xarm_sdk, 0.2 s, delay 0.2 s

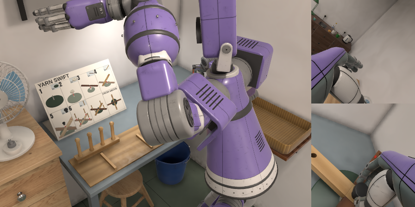R 395 -577 97, 0 1 -100, 70 -71 -1, 25, tips 14 27 124, 25 66 126, 6 67 125, -10 40 61. L 333 359 785, 98 -7 -20, -6 -100 6, 96, tips 15 12 123, 21 -106 124, 4 -106 125, -13 -107 122. Base. Camera -284 824 1014, 47 -67 -57, -82 -58 0
right.set_servo_cartesian([395.4, -576.6, 97.2, -179.6, -0.4, 44.6])
right.set_gripper_position(219)
right.move_thumb(14.5, 26.6, 124.0)
right.move_index(25.1, 65.7, 125.8)
right.move_middle(6.3, 67.0, 125.4)
right.move_ring(-9.6, 40.0, 61.1)
left.set_servo_cartesian([333.3, 359.0, 785.0, 162.4, -77.8, 14.1])
left.set_gripper_position(850)
left.move_thumb(15.0, 12.0, 123.1)
left.move_index(21.1, -105.6, 124.2)
left.move_middle(4.0, -106.2, 125.3)
left.move_ring(-12.6, -106.9, 121.5)
base.move(0.0, 0.0, 0.0)

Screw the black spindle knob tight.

right.set_servo_cartesian([395.3, -577.3, 97.2, -179.8, 0.1, -9.1])
right.set_gripper_position(86)
right.move_thumb(18.5, 56.7, 112.4)
right.move_index(21.3, 47.6, 119.8)
right.move_middle(5.7, 50.8, 118.5)
right.move_ring(-9.6, 40.5, 57.8)
left.set_servo_cartesian([333.3, 359.0, 785.0, 162.3, -77.8, 14.1])
